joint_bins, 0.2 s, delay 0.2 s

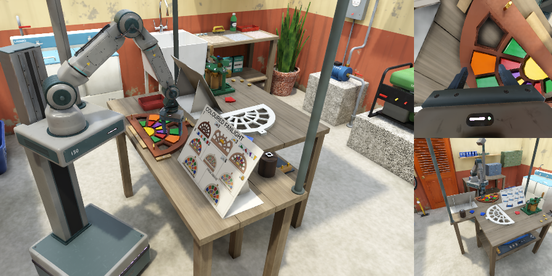R joints -61 46 -2 112 5 21 129, 298 401 64, 0 1 -100, -96 -28 -1, 72. Torso joints 615. Base. Camera 1133 -665 870, -43 73 -53, 85 52 3

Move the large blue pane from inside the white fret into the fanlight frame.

132 122 134 129 116 135 116 207 127 128 128 128
